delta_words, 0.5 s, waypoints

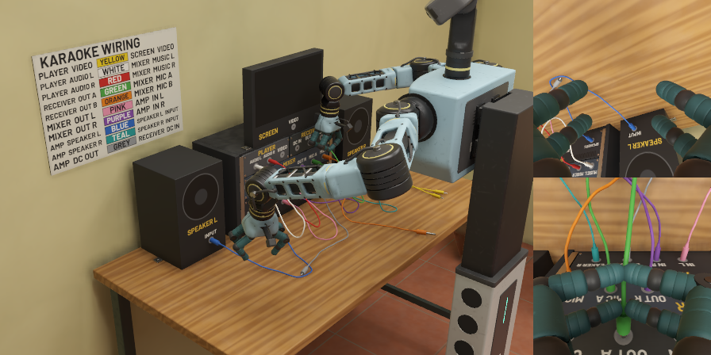R 186 807 1974, -6 100 6, -67 0 -74, 0, tips 19 -4 108, 19 7 109, -19 10 108, -19 -7 108. L -30 823 1370, -9 95 29, -95 0 -30, 57, tips 19 36 119, 19 -37 119, -19 -37 119, -19 37 119. Base. Camera 1015, 0 41 91, 100 1 0

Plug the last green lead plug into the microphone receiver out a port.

R left 12 up 1 away 11 tipaway 0 open 1t500509492i500486488m500487489r500513489 L right 1 near 1t500501500i500500500m500500500r500500500 B500500500
